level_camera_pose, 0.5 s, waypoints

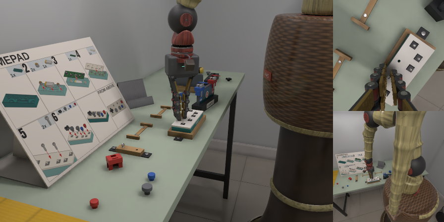R 45 332 874, 0 100 0, 97 0 25, 8. Base. Camera 382, 0 35 94, 100 0 0
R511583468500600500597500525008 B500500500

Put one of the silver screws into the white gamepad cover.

R513583468501600500564499423000 B500499500
